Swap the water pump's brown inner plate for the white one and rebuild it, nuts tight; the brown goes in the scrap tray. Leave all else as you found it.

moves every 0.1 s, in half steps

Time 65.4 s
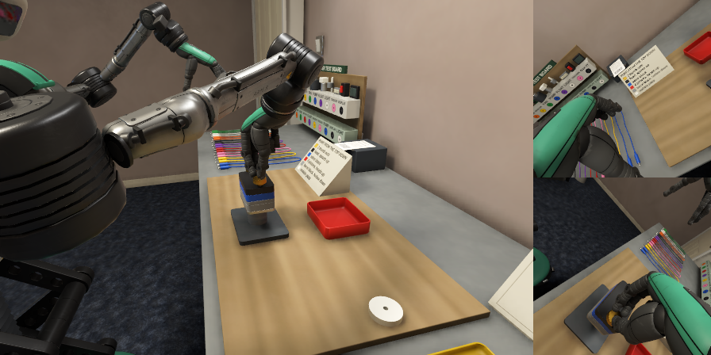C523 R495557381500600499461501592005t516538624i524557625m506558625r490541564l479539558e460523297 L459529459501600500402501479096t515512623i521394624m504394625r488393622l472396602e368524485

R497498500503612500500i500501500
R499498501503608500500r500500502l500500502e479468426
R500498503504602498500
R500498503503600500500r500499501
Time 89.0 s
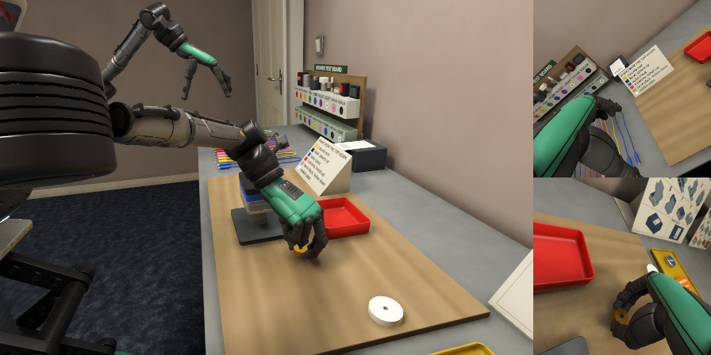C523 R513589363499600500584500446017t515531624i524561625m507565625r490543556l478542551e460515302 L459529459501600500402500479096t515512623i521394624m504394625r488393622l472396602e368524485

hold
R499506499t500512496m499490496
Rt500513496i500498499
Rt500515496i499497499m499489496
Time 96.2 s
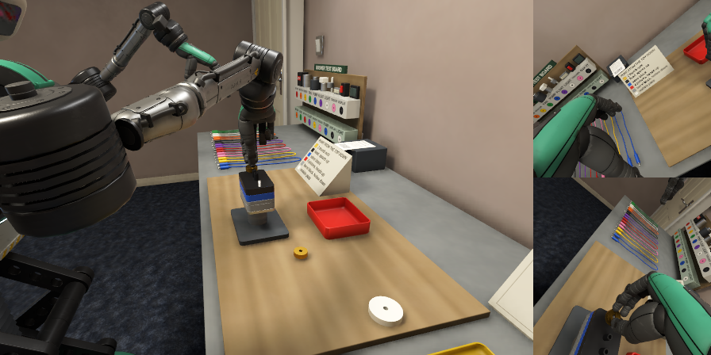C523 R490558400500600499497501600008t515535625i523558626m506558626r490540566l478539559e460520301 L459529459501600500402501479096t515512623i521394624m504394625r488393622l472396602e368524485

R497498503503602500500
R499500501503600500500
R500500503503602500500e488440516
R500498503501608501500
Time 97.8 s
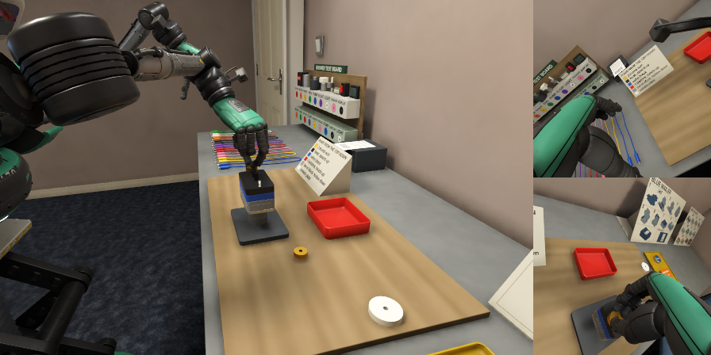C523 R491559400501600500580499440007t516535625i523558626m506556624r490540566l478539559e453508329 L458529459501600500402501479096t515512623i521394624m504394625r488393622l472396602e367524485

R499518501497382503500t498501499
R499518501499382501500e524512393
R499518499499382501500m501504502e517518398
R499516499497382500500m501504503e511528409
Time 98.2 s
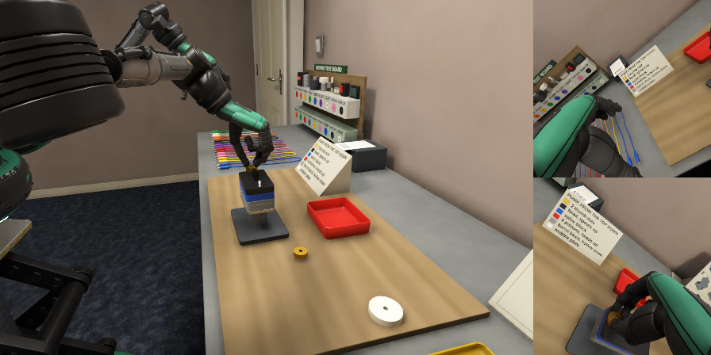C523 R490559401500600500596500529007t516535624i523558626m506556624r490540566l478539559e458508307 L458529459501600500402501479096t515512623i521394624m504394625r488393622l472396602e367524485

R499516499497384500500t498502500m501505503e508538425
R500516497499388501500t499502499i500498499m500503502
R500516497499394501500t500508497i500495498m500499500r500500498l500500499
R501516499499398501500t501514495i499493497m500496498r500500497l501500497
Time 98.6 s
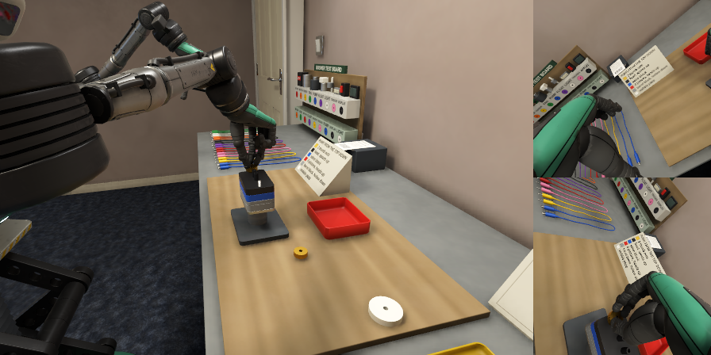C523 R489559401500600499546500589006t516535624i523556625m506556624r490540566l478539559e459516297 L458529459501600500402501479096t515512623i521394624m504394625r488393622l472396602e367524485

R501516499499398501500t501516495i499493498m500495499
R503516497499394501500m499495498r500500497l501501497
R504514498501388501500t501516495r500500497l501501497e502534574
R503514500501388501500t501513496i498494498m500501500e494516594
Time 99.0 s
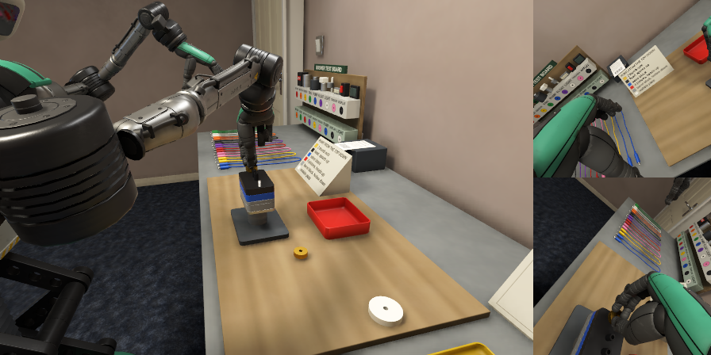C523 R489559400500600499474501596001t516537624i524556625m506551622r490540562l479540555e460525306 L458528459501600500402501479096t515512623i521394624m504394625r488393622l472396602e367524485

R501516501500398500500t500509497i499496498m500503501r500500497l500500498
R501514501500410500500t500505498i499498499m501504502l500500498
R500502503500440500500t500503499m500504502r500501498
R500490503500478500500l500501499
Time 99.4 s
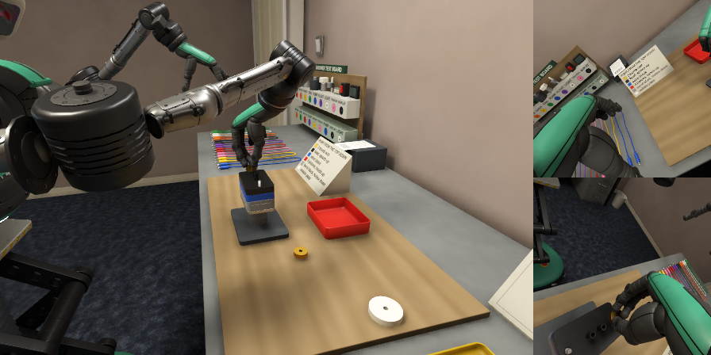C523 R490559400500600500424501564004t516537624i524557625m506554623r490540559l479540553e457523327 L458529459501600500402501479096t515512623i521394624m504394625r488393622l472396602e367524485

R500488503500524500500t500507498i499497499m500500501
R501490501503564500500t500508498i499496499m500499500r500501499l500501499e523508409
R499496499503588500500t499496501i501503501m500502501r500499504l500499503e522508383 Le503504500
R499498499503602500500r500499504
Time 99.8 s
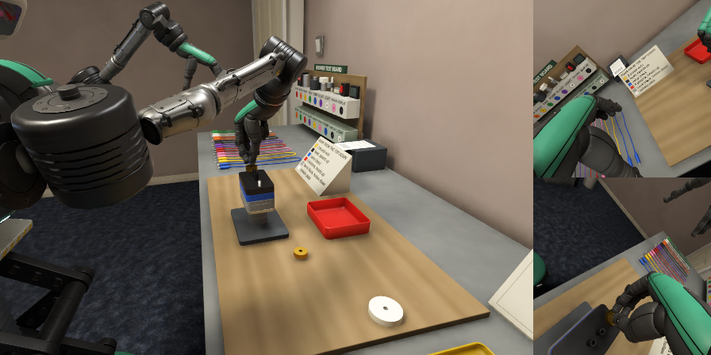C523 R490557400501600499452501588000t516542622i523555624m506555624r490541559l478541553e460523313 L458528459501600500402501479096t515512623i521394624m504394625r488393622l472396602e367524485

R499500501503608500500l500498507e503482401
R499500501503608500500t500497501r500500502
R497498503503604500500r500500502
R497498503504600501500r500500502
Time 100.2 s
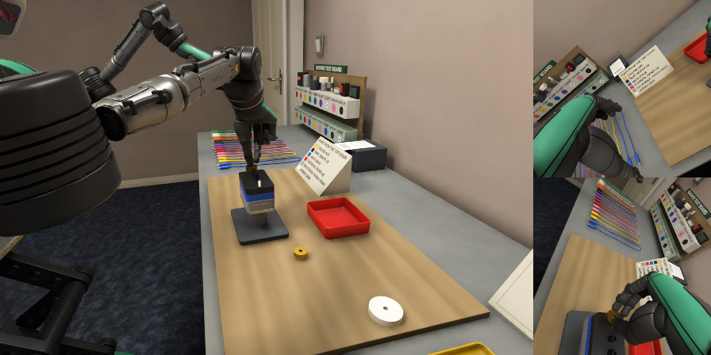C523 R490558400500600499517501599007t515536624i524558625m506558625r490540563l478539559e460517297 L458529459501600500402501479096t515512623i521394624m504394625r488393622l472396602e368524485

R499500501503600500500r500500502e490444502
R500500500503604500500r500500502
R500498503503612500500
R500498503501616501500e488458580
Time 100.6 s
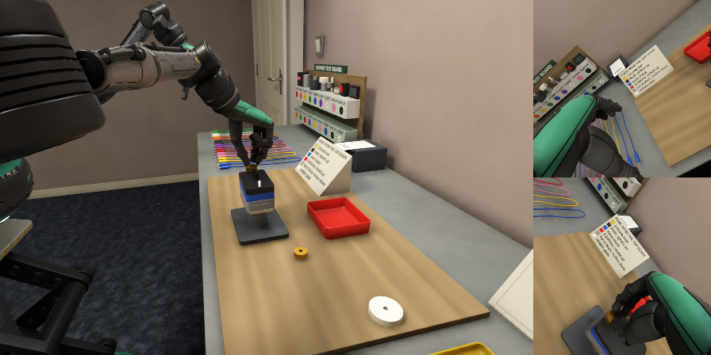C523 R490558400500600500579500562007t515536624i524558625m506558625r490540565l478539560e458507302 L458529459501600500402501479096t515512623i521394624m504394625r488393622l472396602e368524485

R501500501500616500500
R501500499500616500500
R500500500499618501500e477502612
R499502499500618503500e477528612
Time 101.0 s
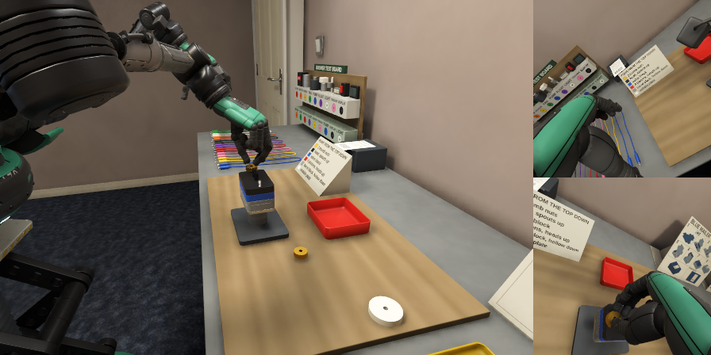C523 R491558400500600501596500473007t515536624i524558625m506558625r490540566l478539560e454504322 L458529459501600500402501479096t515512623i521394624m504394625r488393622l472396602e368524485

R497502500500616503500
R497514497499584501500
R496524499
R500522497499476501500
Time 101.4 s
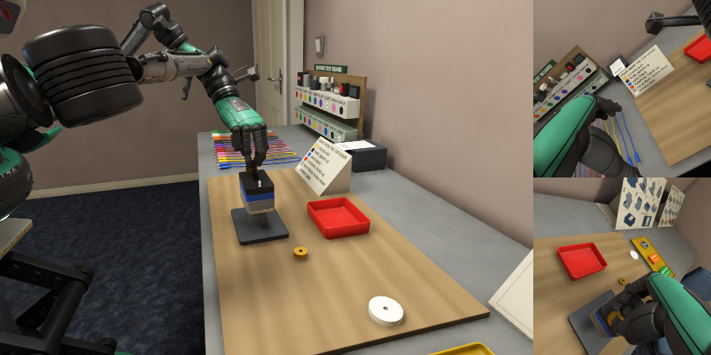C523 R491559400501600500565499424007t515535624i524558625m506557624r490540566l478539560e450510337 L458529459501600500402501479096t515512623i521394624m504394625r488393622l472396602e367524485

R497518500499422501500m501501502
R499518501499392501500e534480397
R499518501499382501500m501502502
R499518501497382503500
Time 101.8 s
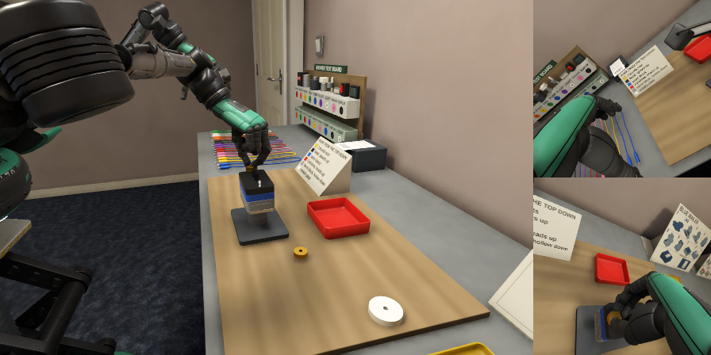C523 R491559400501600501595499469007t516535624i524558625m506556624r490540566l478539560e456506320 L458529459501600500402501479096t515512623i521394624m504394625r488393622l472396602e368524485

R499518501497382503500t498501500m500503503e519518395
R499516501497380500500m500504503e514528403
R497518500500380500500t498501500e510538416
R499518499500386500500m501505503e508546436
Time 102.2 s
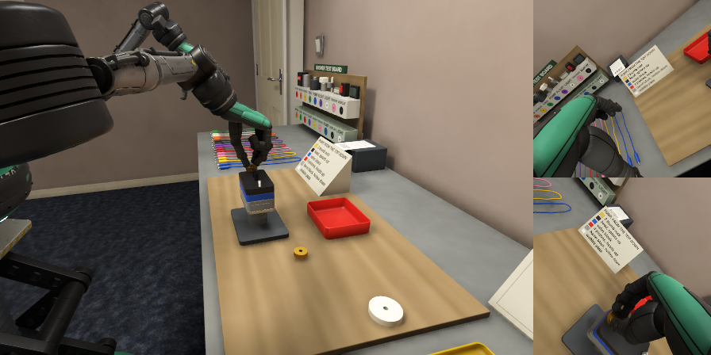C523 R490559401500600500581500559007t516535624i524558625m506556624r490540566l478539560e459511301 L458529459501600500402501479096t515512623i521394624m504394625r488393622l472396602e368524485

R500518497499392501500t498501500e506548462
R501518499499396501500m501506504e507552487
R501518499499398501500t497501500
R501518499500396500500
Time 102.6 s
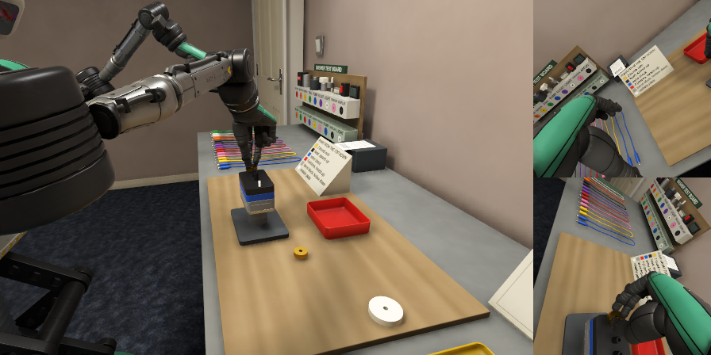C523 R489559401500600499519501598006t516535625i524558625m506556624r490540566l478539560e460519298 L458529459501600500402501479096t515512623i521394624m504394625r488393622l472396602e368524485

R503518497499390501500m500507504
R503518497499388501500m500508504e500522588
R501518499500394503500e490504604
R501518499499402501500t497501499e480494618
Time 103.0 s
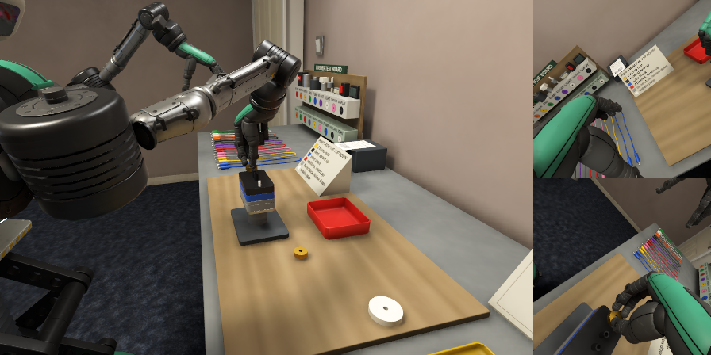C523 R490558400501600500454501589006t515536625i524558625m506556624r490540566l478539560e460524314 L458529459501600500402501479096t515512623i521394624m504394625r488393622l472396602e368525485

R501510499499426501500m501509505
R500496500500462503500m501509505
R500490500m501510505
Rt501500500m501509504
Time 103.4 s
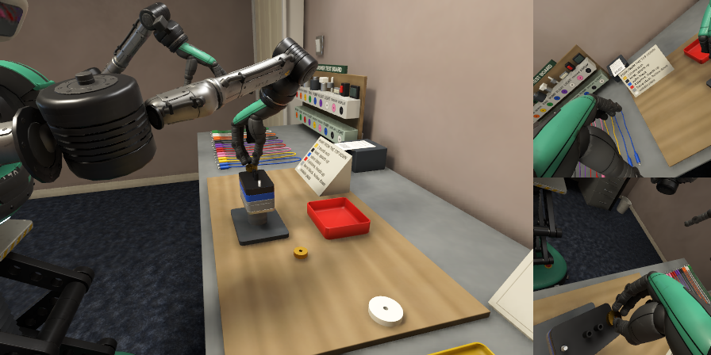C523 R490558400499600500422500562007t513537624i524558625m506559627r490540566l478539560e456521328 L458529459501600500402500479096t515512623i521394624m504394625r488393622l472396602e368525485

R499496499m500501500
Rm500494497
Rt501499500m499493496
R501500501500518497500
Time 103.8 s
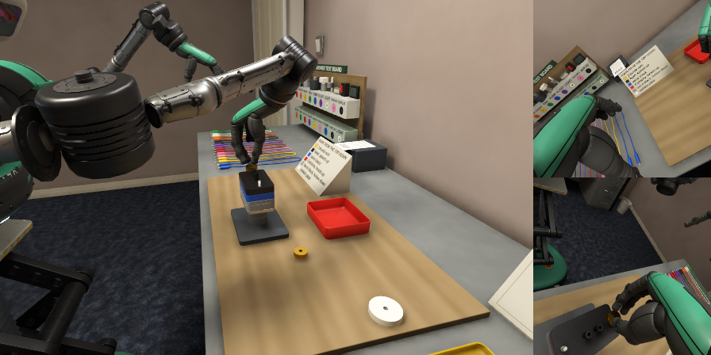C523 R490557400499600500422500562007t514537624i524558625m507560626r490540566l478539560e456521329 L458529459501600500402501479096t515512623i521394624m504394625r488393622l472396602e368525485

R501500501500550497500
R500500497500576500500m500499500e525510395
R500498497503594500500
R500498500503608500500e507482391
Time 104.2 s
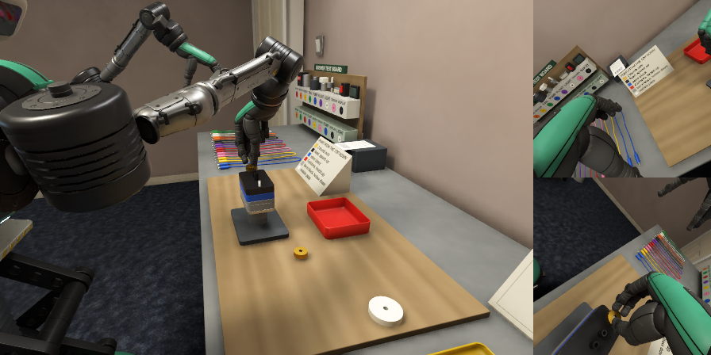C523 R490557400500600498460502591007t515536624i524558625m506558625r490540566l478539560e460522310 L459529459501600500402501479096t515512623i521394624m504394625r488393622l472396602e368524485

R499498501503610500500
R497498503503604500500
R497498503504602498500
R499498501503600500500e487438490
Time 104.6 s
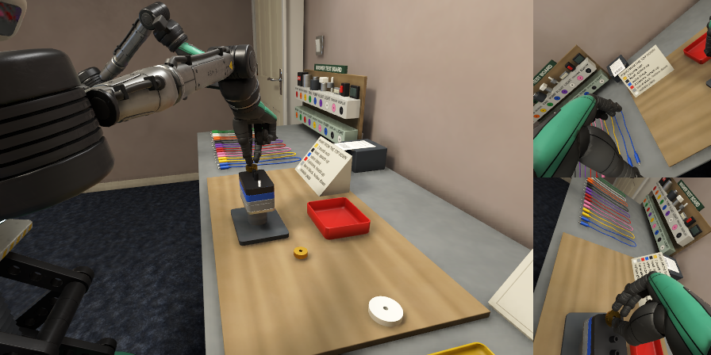C523 R490557400500600499525501597007t515536624i524558625m506558625r490540566l478539560e459514297 L458529459501600500402501479096t515512623i521394624m504394625r488393622l472396602e368524485

R499498501503602500500
R500500503503608500500
R500500503503614500500e486454567
R501500501501616501500
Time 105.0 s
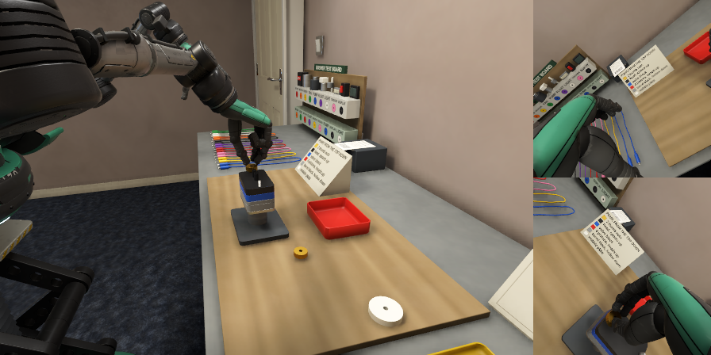C523 R490558400500600500590500544007t515536624i524558625m506558625r490540566l478539560e456503304 L458529459501600500402501479096t515512623i521394624m504394625r488393622l472396602e368524485

R501498501500618500500e480476602
R500502500499618501500
R500500500500616500500
R499502499500616503500e481550608
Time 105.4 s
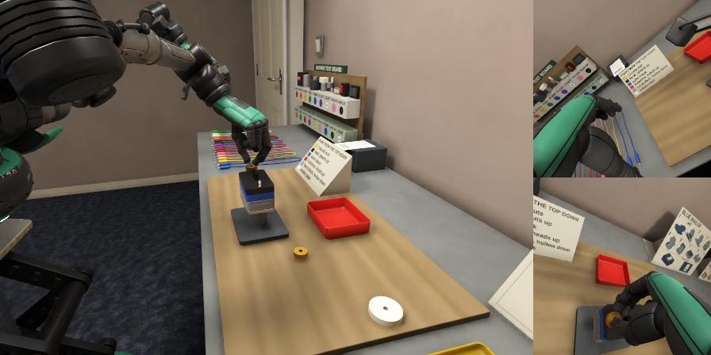C523 R491558400501600501593500463007t515536624i524558625m506558625r490540566l478539560e453501325 L458529459501600500402501479096t515512623i521394624m504394625r488393622l472396602e368524485

R496506499500604503500
R494520497499562504500
R497524497499508501500
R499520499499448501500e525508453
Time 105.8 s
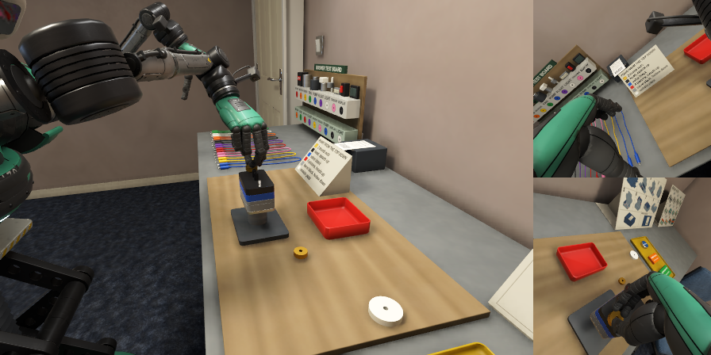C523 R491559400501600500567500426007t515535624i524558625m506556624r490540566l478539560e450509337 L458529459501600500402501479096t515512623i521394624m504394625r488393622l472396602e368524485

R497518500499404501500m500502502
R497516500497386503500m500503502
R497516500497382503500t499501501m501503503
R497516500499382501500m501504503
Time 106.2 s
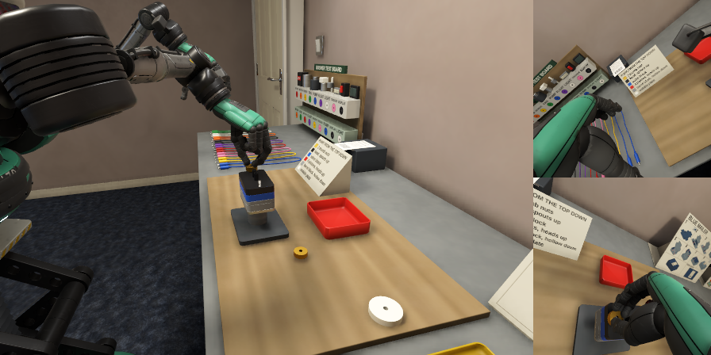C523 R490559400501600500598499480006t516536624i524558625m506556624r490540566l478539560e457508317 L458529459501600500402501479096t515512623i521394624m504394625r488393622l472396602e367524485

R499516499499382501500
R499518499497382500500m501505503
R500518500497384500500t498500500e506540429
R500518500499390501500m500505503e504542449
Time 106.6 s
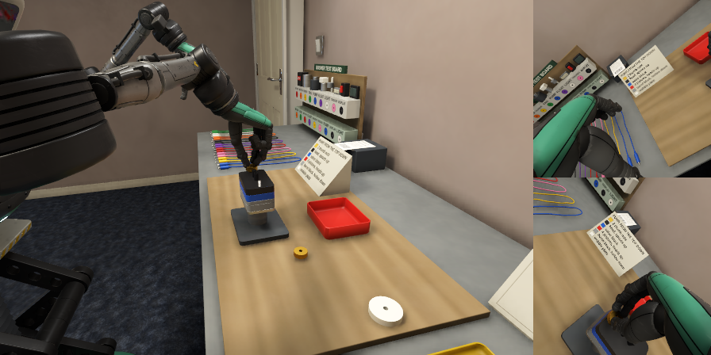C523 R490559401501600499574500567006t516536625i524558625m507556624r490540566l478539560e459514300 L458529459501600500402501479096t515512623i521394624m504394625r488393622l472396602e367524485

R501518499500394503500m500506503e505546474
R501516499499396501500t498500500m500506504
R501516499499398501500
R503516497499394501500m501507504
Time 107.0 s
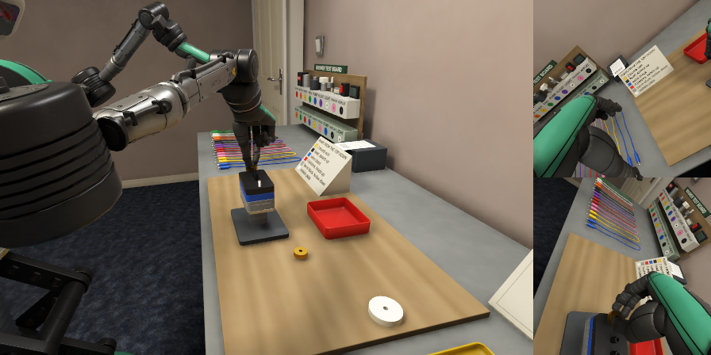C523 R489559400501600499519501598006t516536625i524558625m506556624r490540566l478539560e460522299 L458529459501600500402501479096t515512623i521394624m504394625r488393622l472396602e368524485

R503516497500388503500t497500499
R501516499500388503500m501508504
R501516499500396503500m501509504
R500512500499412501500
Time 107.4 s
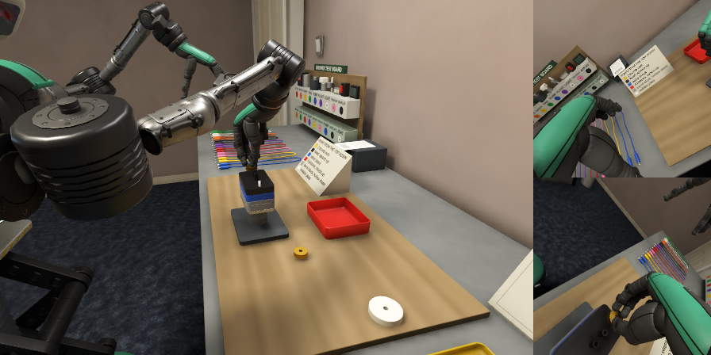C523 R490558400501600500439501579005t514536624i524558625m506555624r490540566l478539560e459525318 L458529459501600500402501479096t515512623i521394624m504394625r488393622l472396602e368524485

R499500499499446501500t499499500m501510505
R499490499500486503500i499500500m501511505
R500490500501534501500t501500500m500511505e515500449
R500494500500570500500m500505502e524508402
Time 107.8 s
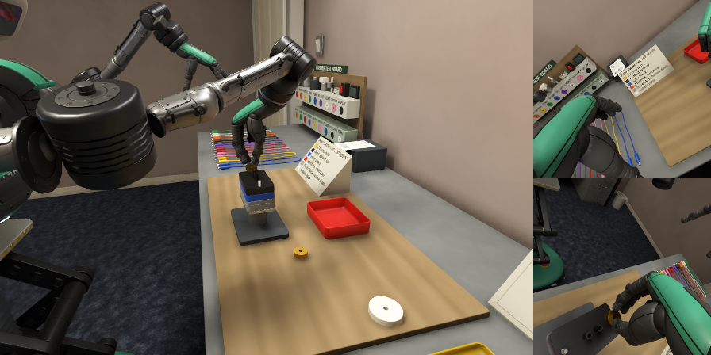C523 R490557400501600499429501571011t513535624i523558625m507565629r490540566l478539560e458523323 L459529459501600500402500479096t515512623i521394624m504394625r488393622l472396602e368524485

R499498499503590500500t502500500m499495498
R499498499503604500500m500492496
R499498501503610500500e501480402
R497498503503606500500
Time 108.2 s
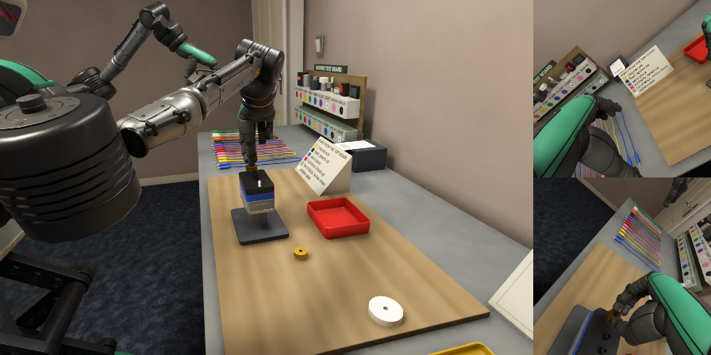C523 R490557400500600498483502599008t515536624i523558625m506560626r490540566l478539560e460523302 L458529459501600500402501479096t515512623i521394624m504394625r488393622l472396602e368524485

R497498503504602501500
R499498501504600501500
R499500501503602500500e492448506
R501500501501606501500
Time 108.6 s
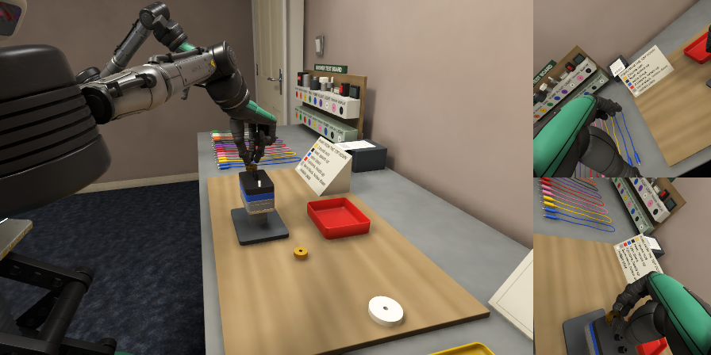C523 R489557400500600500554500584008t515536624i523558625m507558625r490540566l478539560e459513297 L458529459501600500402501479096t515512623i521394624m504394625r488393622l472396602e368524485

R500498503501612501500e490450560
R501500501500616500500
R501500501500618500500
R500502500500618500500e482490607
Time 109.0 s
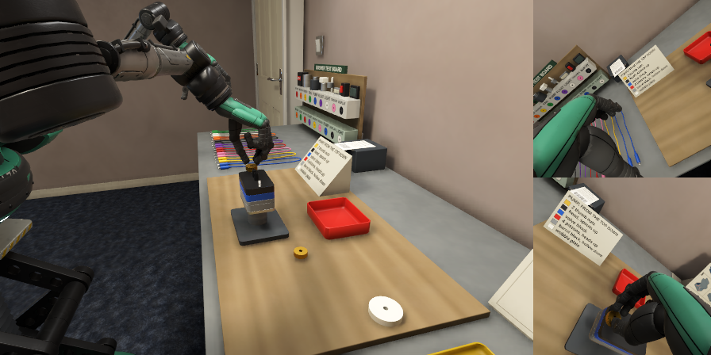C523 R490558400500600501600500510008t515536624i523558625m507558625r490540566l478539560e457506312 L458529459501600500402501479096t515512623i521394624m504394625r488393622l472396602e368524485

R500500500499616501500
R499500499499616501500
R496504499499612501500e462520607
R496514499499576501500
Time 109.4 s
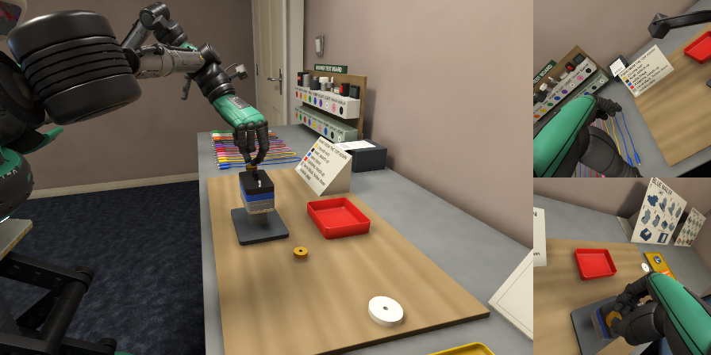C523 R491558400500600501575500434008t515536624i523558625m507558625r490540566l478539560e451508334 L458529459501600500402501479096t515512623i521394624m504394625r488393622l472396602e368524485

R497524500499526501500
R500520497499464501500
R499518501499414501500
R499516501499388501500m500501502
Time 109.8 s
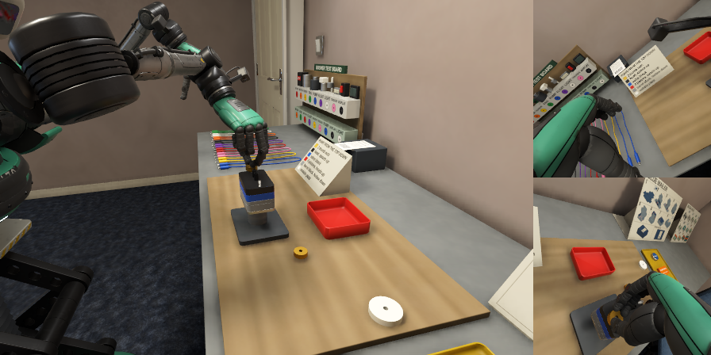C523 R491559400501600500584499445007t516535624i523558625m506557624r490540566l478539560e453508330 L458529459501600500402501479096t515512623i521394624m504394625r488393622l472396602e368524485

R499516501499382501500t498501501m500502503e536514389
R499516501497382503500e528520392
R497516500497382503500e519526395
R499518499499382501500m500503503e513530405
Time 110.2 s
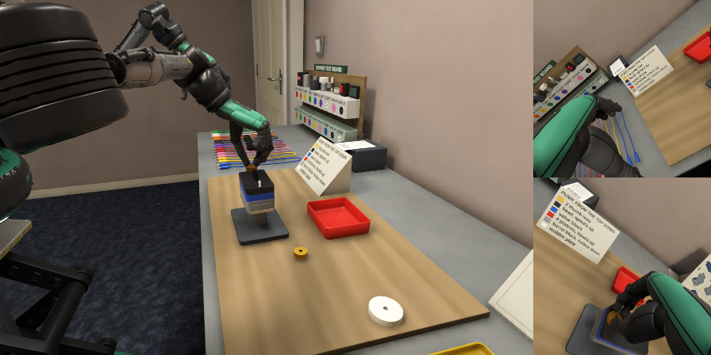C523 R490559401500600500597500525007t516536625i523558625m506556624r490540566l478539560e458509309 L458529459501600500402501479096t515512623i521394624m504394625r488393622l472396602e368525485

R499518499499382501500m500504503
R499518499499386501500
R500518497500394500500t497501499m500505503
R500518497500398500500
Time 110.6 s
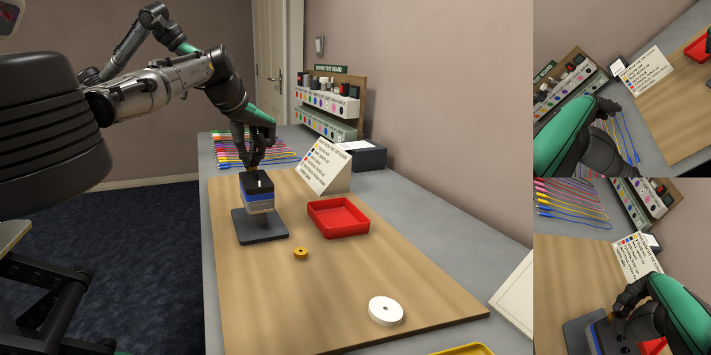C523 R489558401500600500550500587007t516535625i523558625m506556624r490540566l478539560e460517297 L458529459501600500402501479096t515512623i521394624m504394625r488393622l472396602e368524485

R501518496499398501500m501506503
R503516497499394501500
R503516497499388501500m501506504e502532568
R501516499499388501500m501507504e496510592
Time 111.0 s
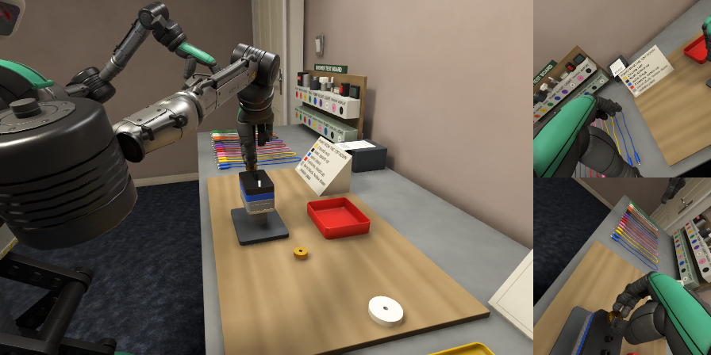C523 R489558400501600499477501597007t515536624i523558625m506556624r490540566l478539560e461525305 L458529459501600500402501479096t515512623i521394624m504394625r488393622l472396602e368524485

R501516499499394501500t497501500e486496608
R501516499499404501500e475490620
R500504497500434503500m501508505
R500492497500470503500
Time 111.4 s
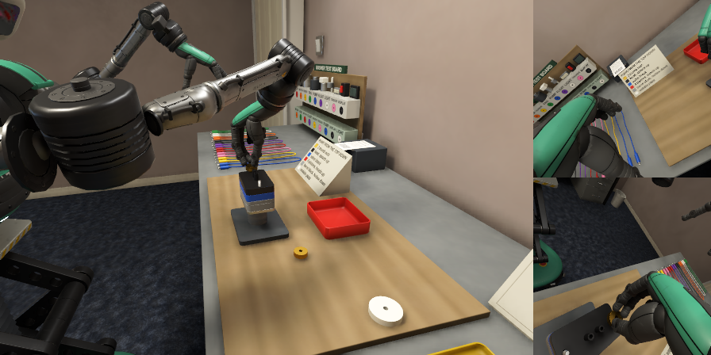C523 R490558400500600500424500565006t513536625i523558625m506556625r490540566l478539560e457522326 L458529459501600500402501479096t515512623i521394624m504394625r488393622l472396602e368524485

R500490497m501509504
Rt502500500
R497496500t502499500m500501500
R499498501m499495498
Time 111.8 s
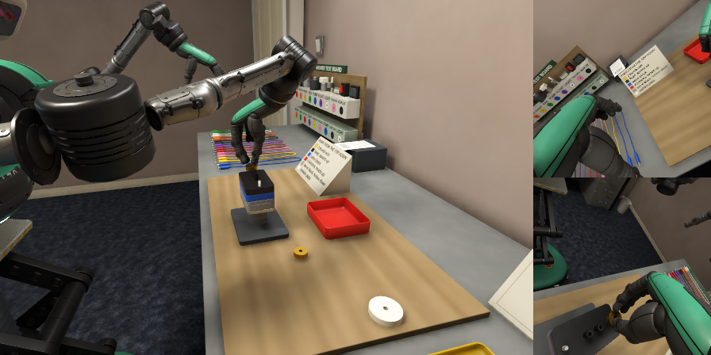C523 R490557400500600500422500562010t514536624i523558625m507564628r490540566l478539560e456522328 L458529459501600500402501479096t515512623i521394624m504394625r488393622l472396602e368524485

R501500501500502500500m499494497
R503500500500528500500
R500500500500562500500
R500498497501586499500e525508383
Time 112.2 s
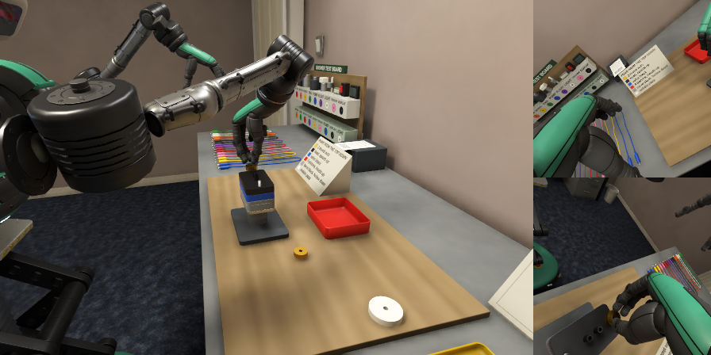C523 R490557400500600499431501572008t514536624i523558625m506559626r490540566l478539560e459523320 L458529460501600500402501479096t515512623i521394624m504394625r488393622l472396602e368524485

R499498499501602499500m500499500
R499498501503610500500
R497498503504608501500e496464422
R497498503503604500500
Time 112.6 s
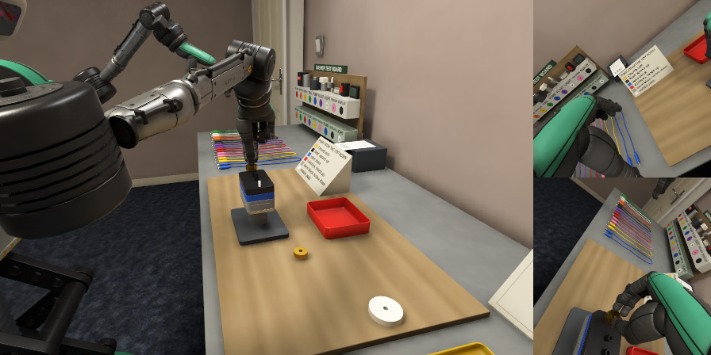C523 R490557400500600499506501600007t515536624i523558625m506558626r490540566l478539560e460519299 L458529459501600500402501479096t515512623i521394624m504394625r488393622l472396602e368524485

R499498501503602500500
R499500504503600500500
R500500503503604500500
R500500503501610501500e489448556
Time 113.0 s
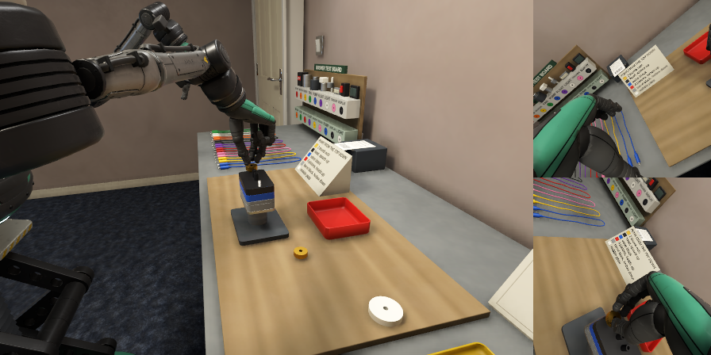C523 R490557400500600500564501577007t515536624i523558625m506558626r490540566l478539560e458509299 L458529459501600500402501479096t515512623i521394624m504394625r488393622l472396602e368524485

R501498501501616501500
R500498500500616500500
R500500500500616500500e481484605
R500502500500618500500
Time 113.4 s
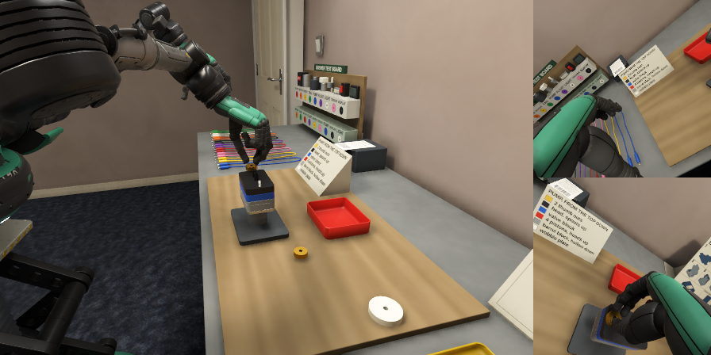C523 R490557400500600501600500496007t515536624i523558625m506558626r490540566l478539560e455502316 L458529459501600500402501479096t515512623i521394624m504394625r488393622l472396602e368525485

R500500500499618501500e475524614
R496502499499616501500
R496512499499588501500
R496524499499542501500
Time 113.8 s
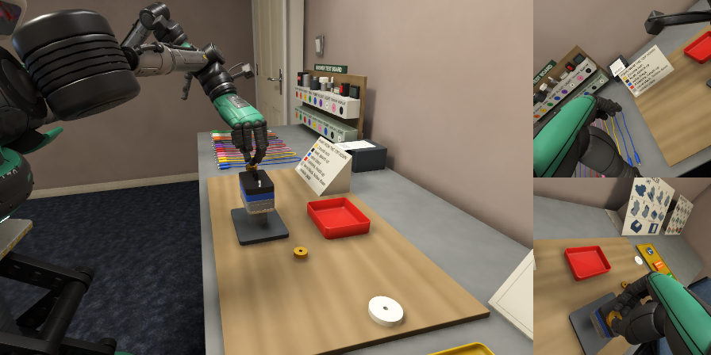C523 R491558400501600500569500427007t515536624i523558625m506558626r490540566l478539560e450508336 L458529459501600500402501479096t515512623i521394624m504394625r488393622l472396602e368524485

R500522497499482501500
R497518500500426503500
R499516501497394503500m500503502
R499516501497384503500e536508391
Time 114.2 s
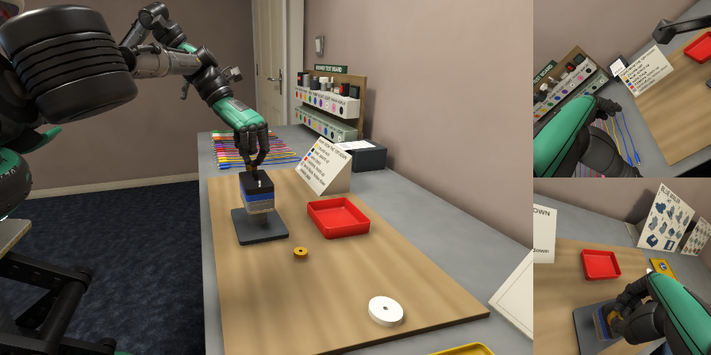C523 R491559400501600501586499449006t516536624i523558625m506556624r490540566l478539560e454507326 L458529459501600500402501479096t515512623i521394624m504394625r488393622l472396602e367524485

R497516500499382501500
R497516500499382501500m501504503
R499516499497382500500
R499516499497382500500m501505503e509534418
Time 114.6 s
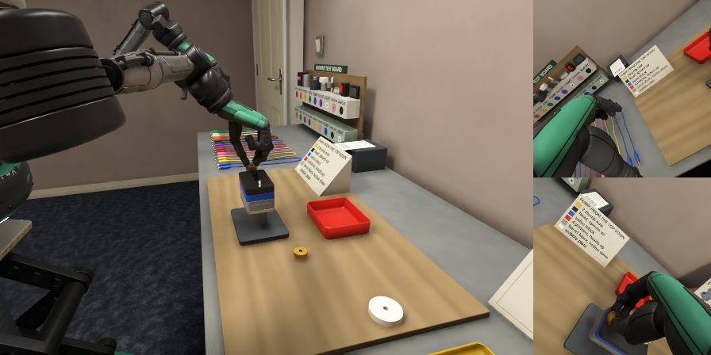C523 R490559401500600500592500539006t516536624i523558625m506556624r490540566l478539560e459511306 L458529459501600500402501479096t515512623i521394624m504394625r488393622l472396602e368525485

R499516499499384501500t498500500e505538436
R499516499499390501500m501506503e504544457
R500516497500396500500m501506504e507550484
R501516499500398500500m501507504e507552507
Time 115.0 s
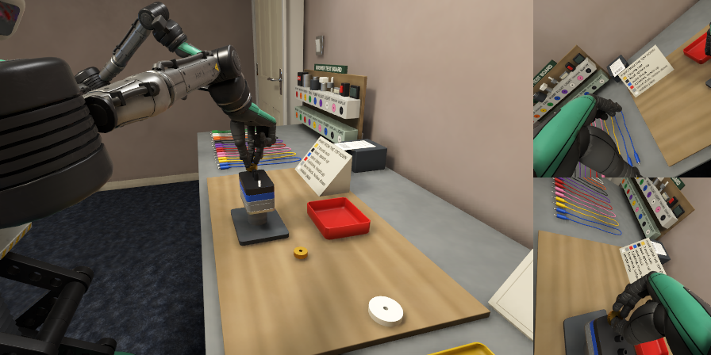C523 R489558401501600499538500592006t516536624i523558625m506556624r490540566l478539560e460518297 L458529459501600500402501479096t515512623i521394624m504394625r488393622l472396602e368524485

R501516499500396503500e505550532
R501516499500392503500t497500500m500508504e505542562
R501516499499388501500e498528589
R501516499499392501500e490512606
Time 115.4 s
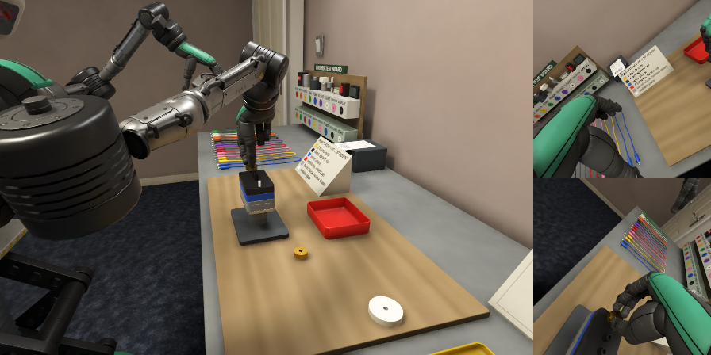C523 R489558400501600500464501593006t515536624i523558625m506556624r490540566l478539560e460525308 L458529459501600500402501479096t515512623i521394624m504394625r488393622l472396602e368524485

R501516499499398501500m500509505e480494621
R500508500500422503500m501510505
R500494500500460503500
R500490500500506500500m501511505
